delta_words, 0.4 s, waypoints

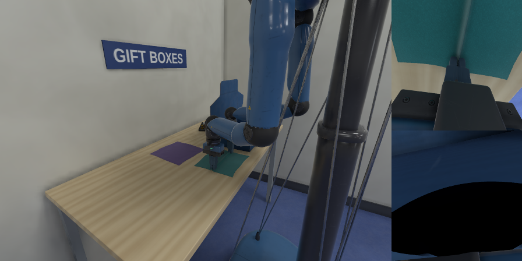R 189 454 985, 0 100 0, 83 0 -55, 3. L 72 454 807, 0 100 0, 84 0 -55, 2. Base. Camera 471, -1 31 95, 100 4 0

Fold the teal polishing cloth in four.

R left 4 up 46 near 6 open 1 L left 4 up 46 near 6 open 1
